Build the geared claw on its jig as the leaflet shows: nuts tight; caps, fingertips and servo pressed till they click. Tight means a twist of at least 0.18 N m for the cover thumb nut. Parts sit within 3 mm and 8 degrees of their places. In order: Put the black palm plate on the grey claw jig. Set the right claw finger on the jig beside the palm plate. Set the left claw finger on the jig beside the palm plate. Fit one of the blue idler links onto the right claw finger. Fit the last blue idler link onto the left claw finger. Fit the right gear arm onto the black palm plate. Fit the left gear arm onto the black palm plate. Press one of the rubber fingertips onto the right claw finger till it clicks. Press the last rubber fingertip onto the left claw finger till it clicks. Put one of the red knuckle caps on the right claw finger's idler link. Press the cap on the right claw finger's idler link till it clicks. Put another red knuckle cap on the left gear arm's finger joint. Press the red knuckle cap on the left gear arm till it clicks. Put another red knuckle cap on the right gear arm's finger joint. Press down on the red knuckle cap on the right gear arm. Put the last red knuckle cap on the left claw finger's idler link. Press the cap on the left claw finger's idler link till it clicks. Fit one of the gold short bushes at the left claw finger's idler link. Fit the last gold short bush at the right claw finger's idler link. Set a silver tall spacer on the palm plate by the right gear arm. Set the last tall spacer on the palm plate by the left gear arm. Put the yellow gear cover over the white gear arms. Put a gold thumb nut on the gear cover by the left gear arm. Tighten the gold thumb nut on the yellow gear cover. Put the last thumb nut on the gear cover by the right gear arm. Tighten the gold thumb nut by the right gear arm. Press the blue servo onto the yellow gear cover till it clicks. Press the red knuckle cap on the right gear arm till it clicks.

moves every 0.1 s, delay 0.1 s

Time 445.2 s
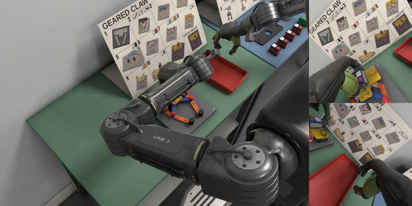C555 R563710456500600500413500549035t515522624i524572625m506572625r490540566l479539559e656634448 L511711413498600504570504429036t514479624i523428626m506428625r490457556l478458550e477664337

Lt500505500i500494500m500494500r500501502l500501501
Lt501504500m500495500r500503503l501502505
Lt501502500i500498500m500498500r500502506l500501504
Lt501500500r500501504l501502504
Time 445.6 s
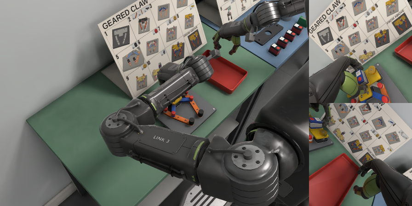C555 R563710456500600500413500549035t515522624i524572625m506572625r490540566l479539559e656634448 L511711413498600504570504429047t514484624i524423626m506422625r490459558l478459552e477664337

L500491499m500501500r500500503l500501504
L500479499r500500502l501501504
L494474490500501500500r500500502l500500503
L484479473499504500500r500500502e481485475
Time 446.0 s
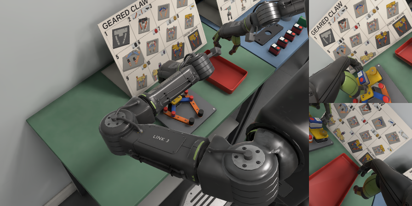C555 R563710456500600500413500549035t515522624i524572625m506572625r490540566l479539559e656634448 L511706413498600504570504429047t515484624i524422626m506422625r490460563l479461558e475661336

L476486460499505500500r500500502e476487458
L474494455499506499500r500500502e477491447
L473498455499506499500e481491442
L473500455499506499500e486490438
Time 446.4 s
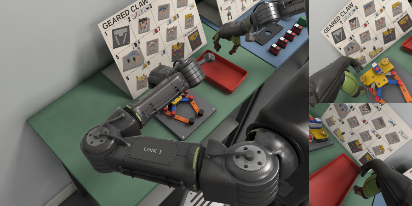C555 R563710456500600500413500549035t515522624i524572625m506572625r490540566l479539559e656634448 L503701398498600503565503424047t515484624i524422626m506423625r490460565l478461559e468657320

L474499455499506499500e491488435
L473499454499505499500e498486435
L473499455499505499500e504485434
L473499455499506499500e511482435
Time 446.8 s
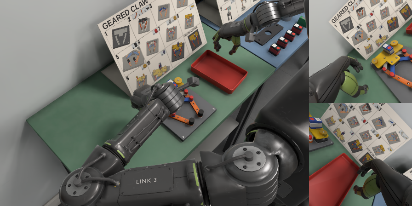C555 R563710456500600500413500549035t515522624i524572625m506572625r490540566l479539559e656634447 L489701376499600501557502418047t515484624i524422626m506423625r490460566l478461559e465650284

L476499459499506500500e514480441
L480499467499504500500e515485455
L487499478500502499500
L495500491500501499500
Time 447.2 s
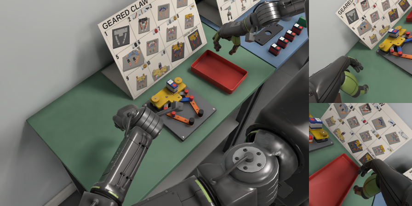C555 R563710456500600500413500549035t515522624i524572625m506572625r490540566l479539559e656634448 L479701359500600500551500414047t515484624i524422626m506423625r490460566l478461559e471644263

hold
L500499500
hold
hold
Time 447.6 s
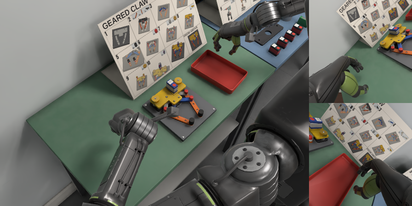C555 R563710456500600500413500549035t515522624i524572625m506572625r490540566l479539559e656634448 L479701358500600500550500413047t515484624i524422626m506423625r490460566l478461559e472643263

R494498490500503500500
R487499480500506500500
R480500472500509500500
R476499467500511500500e458501516
